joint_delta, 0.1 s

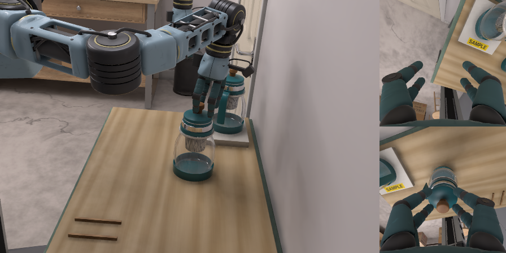R joints 85 50 -76 88 92 -101 159, 507 -259 1053, -9 6 -99, -52 -86 0, 38, tips 19 -27 131, 19 27 131, -19 27 131, -19 -27 131. L joints 109 28 -107 82 -72 85 -35, 531 120 1073, 0 0 -100, 6 -100 0, 72, tips 19 44 131, 19 -44 131, -19 -44 131, -19 44 131. Torso joints 750. Base. Camera 198 -1146 1474, 26 85 -46, 96 -25 7

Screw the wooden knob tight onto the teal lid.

R506471495488483476261501t500500500i500500500m500500500r500500500 L500500500500500500500499i500500500m500500500r500500500 B500500500
